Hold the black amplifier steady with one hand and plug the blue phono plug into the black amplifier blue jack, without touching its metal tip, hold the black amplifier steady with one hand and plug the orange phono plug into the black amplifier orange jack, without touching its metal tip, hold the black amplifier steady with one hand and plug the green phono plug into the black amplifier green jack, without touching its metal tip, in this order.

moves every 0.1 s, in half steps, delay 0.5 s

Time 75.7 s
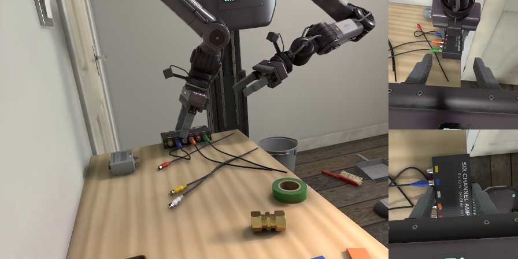C518 R484569456458590491478500598059e466452450 L530545467411540478476500597067e646511534

R503470420500478500500
R504488401500472500500
R504496393498470501500
R505496391498470501500e495512497
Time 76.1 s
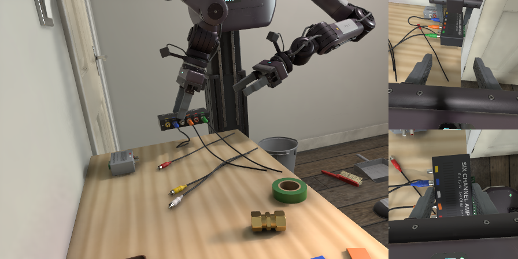C518 R485553454459591490476500597059e461441454 L530545467411540478476500597067e646511534

R506496393498468499500e488530495
R504496393498468499500e488532495
R504496393498470501500e496534493
R504496393498470501500e500538492
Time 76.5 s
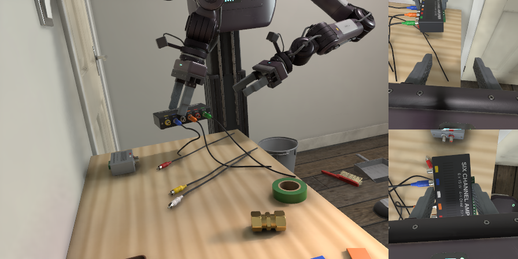C518 R485548435461591483459499591059e459436456 L530545467411540478476500597067e646512534

R500498394498470499500e496544493
R493498400498468499500e495540495
R483498417498466499500e489532499
R477498434498464499500e484524502
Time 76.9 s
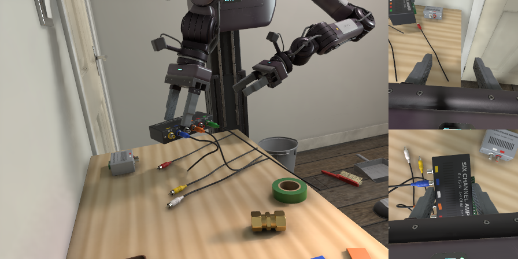C518 R486548410466591474439500579059e457441455 L530545467411540478476500597067e646511534

R469498442498464501500e483514507
R466500445500464500500e482520509
R465500448499464498500
R463500448498462499500
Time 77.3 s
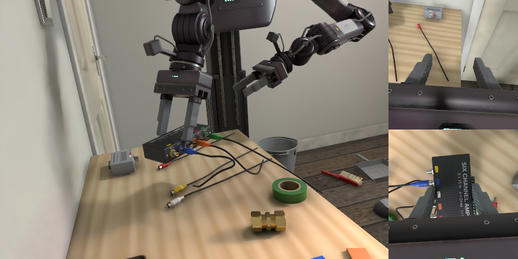C518 R486548387474591467422500562059e456449454 L530545467411540478476500597067e646511534

R463500450498462501500
R464504454500464500500e505522496
R468512459500468500500e512530490
R470520467498472501500
